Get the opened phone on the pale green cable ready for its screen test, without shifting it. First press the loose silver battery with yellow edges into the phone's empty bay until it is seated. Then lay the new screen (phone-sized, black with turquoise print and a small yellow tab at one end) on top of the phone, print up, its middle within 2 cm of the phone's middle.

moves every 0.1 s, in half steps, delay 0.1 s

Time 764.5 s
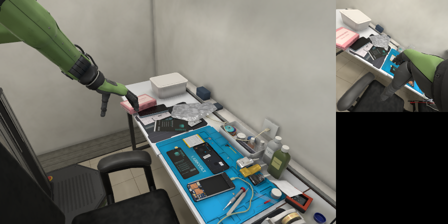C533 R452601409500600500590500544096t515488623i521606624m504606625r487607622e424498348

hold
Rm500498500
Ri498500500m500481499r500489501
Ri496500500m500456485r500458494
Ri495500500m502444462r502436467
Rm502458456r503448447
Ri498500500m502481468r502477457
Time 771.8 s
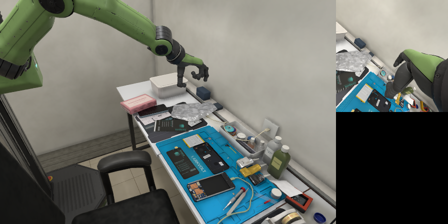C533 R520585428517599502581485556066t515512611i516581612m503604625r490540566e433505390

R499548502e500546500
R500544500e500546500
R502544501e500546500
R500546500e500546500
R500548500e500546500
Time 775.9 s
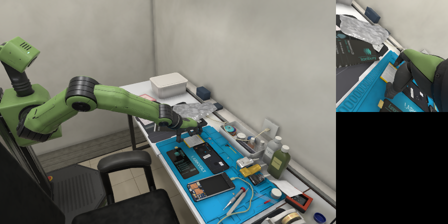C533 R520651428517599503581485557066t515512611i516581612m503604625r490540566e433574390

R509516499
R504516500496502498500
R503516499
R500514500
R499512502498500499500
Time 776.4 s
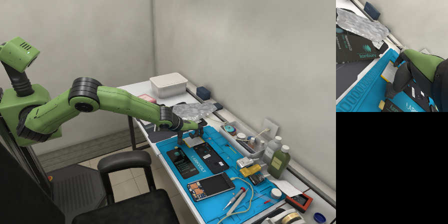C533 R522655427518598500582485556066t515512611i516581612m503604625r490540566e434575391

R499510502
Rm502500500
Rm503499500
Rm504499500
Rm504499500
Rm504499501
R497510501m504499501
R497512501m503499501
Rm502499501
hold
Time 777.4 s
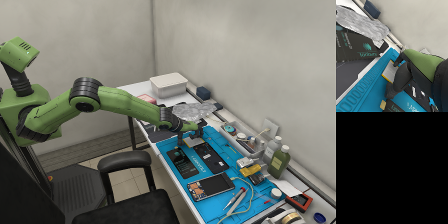C533 R522656427520598499582484555066t515512610i516581612m505604625r490540566e435576392

Rm501499501
Rm500499501
hold
Rm501498500
Rt498500501m501499500
Rt500500501m501500500
R500512500499500502500t500498500i500501502
Rt499497500m501500500
Ri500499499
Ri500498497
Rt498498502m501461489
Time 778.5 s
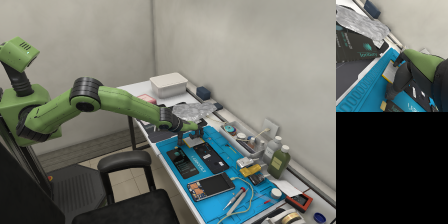C533 R522656428520598499582484555067t514511610i516581613m503603625r490540566e435576392

Rt500500501m502444464
Rt500501501i499501499m503444454
Rt500505500m504448454
Rt499508499m505448453
Rt499510498m506448452
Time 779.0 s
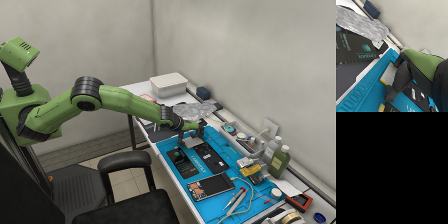C533 R523655428519598499582485556066t515505612i516580610m501591621r490540566e435576393

R490518493t499511497
R490514493t498513497
R491502496t497513497m505447452e497488488
R491486496t497514496e498472488
R493472497t497514495e498462490
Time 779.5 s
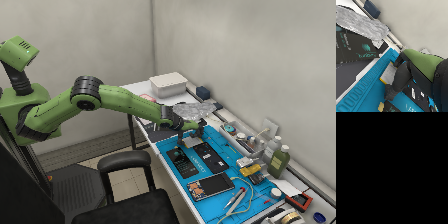C533 R523655428518598499582486556065t515506613i516581610m501592621r490540566e435575393

R494466498t497515494e497466492
R498480499t497516493
Rt497516492
Rt497516491
R500498500t497516491
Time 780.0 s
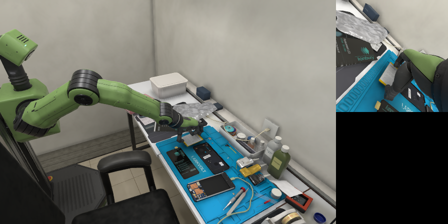C533 R522651427519598499582485556065t515506614i516581610m502592620r490540566e435569392

Rt497516490
Rt496516491m503449467
Rt500509496m502478496
Rm500497501
hold
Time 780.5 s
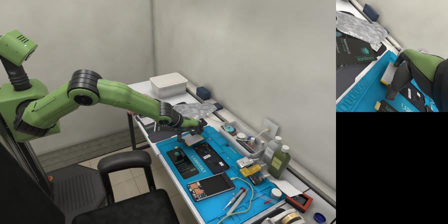C533 R522650427519598499582485556065t514508613i516581610m503594620r490540566e435569392

hold
Rt499503498
R500498500
hold
hold
hold
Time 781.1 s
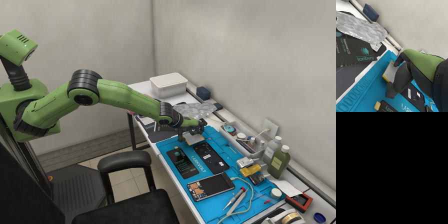C533 R522650427519598499582485556062t514513610i516581610m502600621r490540566e435569392

R499496502
R499486502e500486500
R500476500e500476500
R498476499e500474500
R498488499
hold
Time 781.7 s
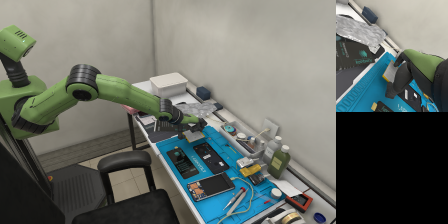C533 R522646427519598499582485556062t514513610i516581610m502600621r490540566e435565392

hold
hold
hold
R506502487
R512504472498500499500
R517506455
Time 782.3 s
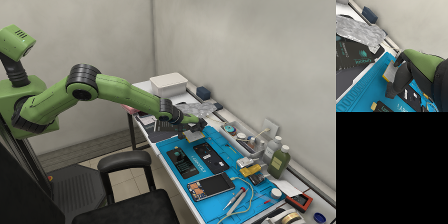C533 R522646426519598499582485556062t514513610i516581610m502600621r490540566e435565391

R523504442496500498500
R529504427494500499500
R532504416494500499500
R531508407492502499500
R528510403492504499500
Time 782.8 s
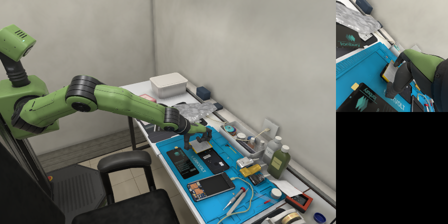C533 R528648410519598495581487556062t514513610i516581610m502600621r490540566e437572384

R526506403492504499500
R525502402492506499500
R521500405492506499500
R514500410492508499500
R511502422493508497500
